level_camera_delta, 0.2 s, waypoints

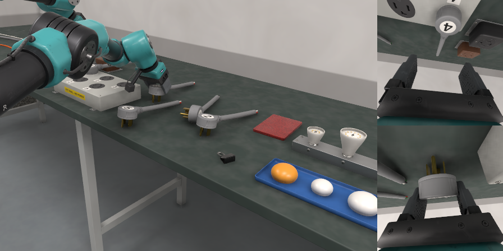R -93 378 1130, 30 84 45, -84 1 55, 57. L -380 252 1267, 39 80 45, -75 0 66, 80. Camera 432, 1 43 91, 100 -3 0

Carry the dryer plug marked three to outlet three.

R499485500500500500490 L500500500
